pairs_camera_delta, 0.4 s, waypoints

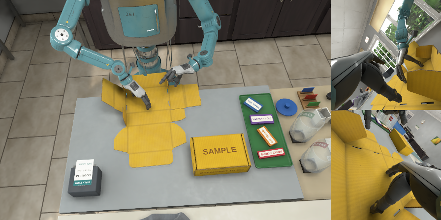R -127 -49 1407, 8 56 83, 72 54 -43, 96, tips 15 -14 122, 21 104 124, 4 105 125. L 17 -132 1335, -56 72 42, 63 4 78, 71, tips 16 12 123, 16 -106 124, 6 -44 74. Base. Camera 1950, -5 -53 -84

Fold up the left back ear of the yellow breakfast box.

R: position x=-3 y=+5 z=+14 rotation rx=+1.1 ry=-0.4 rz=+0.5 grip=-8 thumb thumb_x=+1 thumb_y=+9 thumb_z=+2 index index_x=+0 index_y=+1 index_z=+0 middle middle_x=+0 middle_y=-15 middle_z=+2 | L: position x=+7 y=+18 z=+1 rotation rx=+2.3 ry=+4.0 rz=-0.9 grip=-19 thumb thumb_x=-1 thumb_y=-16 thumb_z=+1 index index_x=-1 index_y=+11 index_z=+2 middle middle_x=+0 middle_y=+0 middle_z=+1 | base forward=+0 left=+0 turn_left=+0.0
